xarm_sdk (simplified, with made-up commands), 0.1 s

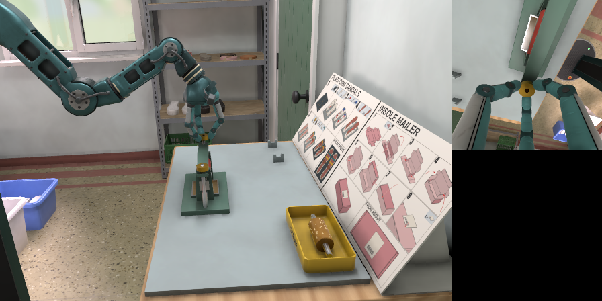R 582 60 1052, 0 0 -100, -99 17 0, 23, tips 0 -20 152, 18 11 152, -16 9 152. Base. Camera 656 -984 1413, -1 93 -37, 100 0 -4
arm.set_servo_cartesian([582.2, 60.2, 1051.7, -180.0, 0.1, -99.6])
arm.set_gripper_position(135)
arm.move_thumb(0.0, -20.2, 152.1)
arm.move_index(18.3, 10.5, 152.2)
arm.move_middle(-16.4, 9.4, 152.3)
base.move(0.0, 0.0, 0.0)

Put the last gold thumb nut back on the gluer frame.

arm.set_servo_cartesian([582.3, 60.2, 1045.6, -180.0, 0.1, -99.6])
arm.set_gripper_position(52)
arm.move_thumb(0.0, -11.4, 148.2)
arm.move_index(8.1, 3.5, 147.1)
arm.move_middle(-5.4, 2.5, 146.4)
